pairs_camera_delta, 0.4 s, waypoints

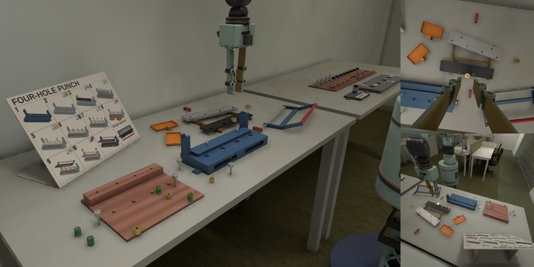R 139 -184 1257, 0 92 39, 70 -28 66, 39. Base. Camera 486, 0 -92 -39

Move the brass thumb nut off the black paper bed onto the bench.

position x=+1 y=+79 z=+34 rotation rx=+0.0 ry=+0.5 rz=+0.2 grip=-1 | base forward=+0 left=+0 turn_left=+0.0
